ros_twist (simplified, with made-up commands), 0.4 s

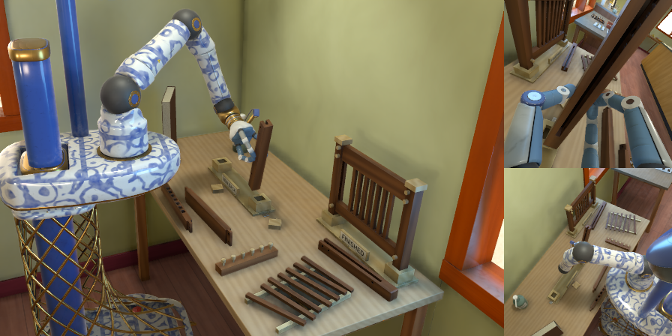R 477 -3 919, 19 -91 -37, -98 -17 -8, 22, tips 0 -29 146, 7 12 141, -7 12 141. Base. Camera -57 -1470 1635, 30 85 -44, 95 -32 4

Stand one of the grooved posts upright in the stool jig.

twist: {linear: {x: 0.020, y: 0.024, z: -0.015}, angular: {x: -0.52, y: -0.17, z: 0.00}}
gripper: {position: 0.007}
thumb: {thumb_x: 0.000, thumb_y: 0.000, thumb_z: 0.000}
index: {index_x: 0.002, index_y: -0.004, index_z: 0.000}
middle: {middle_x: -0.001, middle_y: -0.003, middle_z: -0.002}
cmd_vel: {linear: {x: 0.000, y: 0.000}, angular: {z: 0.000}}
